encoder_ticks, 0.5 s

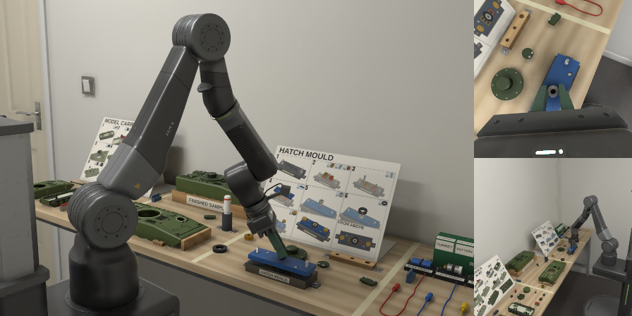R joints 15 39 102 127 -23 86, 501 -152 71, 29 -41 -87, -81 -59 1, 23. Torso joints 464. Base. Camera -489 -840 593, 74 64 -22, 66 -75 2
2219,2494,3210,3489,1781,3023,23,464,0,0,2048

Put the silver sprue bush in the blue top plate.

2215,2505,3208,3470,1784,3046,35,464,0,0,2048
